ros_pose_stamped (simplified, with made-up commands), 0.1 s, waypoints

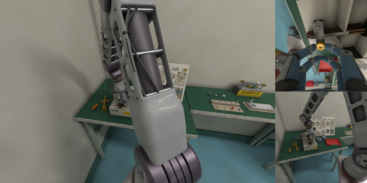R 660 -235 927, -26 -12 -96, 42 -91 -1, 18, tips 18 -18 147, 18 16 147, -18 7 143, -18 -8 143. Base. Head -50 37. Camera 270 123 1388, 51 -62 -60, -77 -64 0
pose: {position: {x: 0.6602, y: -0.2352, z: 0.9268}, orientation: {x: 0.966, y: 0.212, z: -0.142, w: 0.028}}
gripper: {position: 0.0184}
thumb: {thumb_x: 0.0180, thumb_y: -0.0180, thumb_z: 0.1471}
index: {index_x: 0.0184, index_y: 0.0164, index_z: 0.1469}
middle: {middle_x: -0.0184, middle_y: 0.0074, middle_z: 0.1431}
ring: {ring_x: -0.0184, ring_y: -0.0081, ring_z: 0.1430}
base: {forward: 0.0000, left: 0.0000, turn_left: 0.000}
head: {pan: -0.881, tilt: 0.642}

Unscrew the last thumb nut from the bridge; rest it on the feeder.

pose: {position: {x: 0.6715, y: -0.2439, z: 0.9269}, orientation: {x: 0.750, y: 0.645, z: -0.113, w: 0.095}}
gripper: {position: 0.0042}
thumb: {thumb_x: 0.0180, thumb_y: -0.0079, thumb_z: 0.1430}
index: {index_x: 0.0184, index_y: 0.0056, index_z: 0.1429}
middle: {middle_x: -0.0184, middle_y: 0.0057, middle_z: 0.1423}
ring: {ring_x: -0.0184, ring_y: -0.0064, ring_z: 0.1423}
base: {forward: -0.0001, left: 0.0001, turn_left: 0.000}
head: {pan: -0.865, tilt: 0.644}
